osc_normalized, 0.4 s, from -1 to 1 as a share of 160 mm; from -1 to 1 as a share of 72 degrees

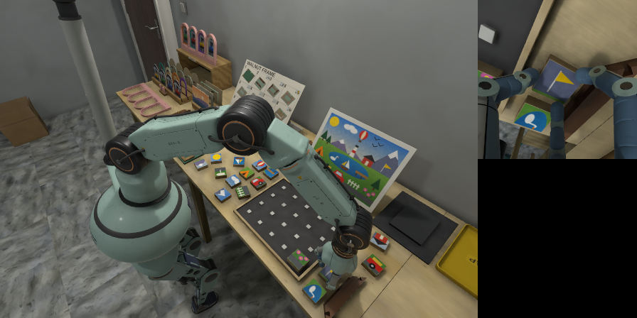R 338 -504 31, 1 0 -100, 10 -100 0, 48, tips 0 -32 146, 28 16 147, -28 16 146. Base. Camera -41 -633 805, 37 63 -69, 85 -53 -4

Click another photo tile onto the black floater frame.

[0.000, 0.000, 0.009, 0.000, 0.000, 0.000, 0.61, 0.000, 0.045, -0.011, -0.050, -0.030, -0.016, 0.046, -0.028, -0.017, 0.000, 0.000, 0.000]
